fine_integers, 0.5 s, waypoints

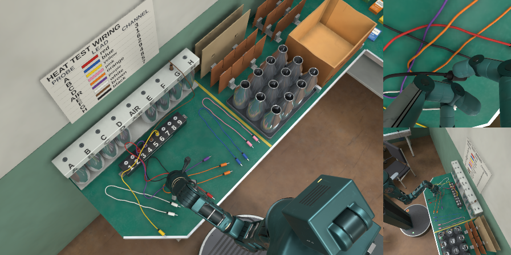R 445 1 58, 6 -15 -99, -97 21 -9, 24, tips 0 29 106, 14 8 138, -12 7 135. Base. Camera 190 252 1505, 24 -30 -92, -77 -64 1
44499,149,5796,19364,-24031,2455,2353,0,2940,10647,1443,833,13832,-1224,707,13499,0,0,0

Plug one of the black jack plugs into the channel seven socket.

54127,-5060,7850,20048,-25694,10553,840,0,2942,10639,154,140,12877,-486,285,13024,14,0,3
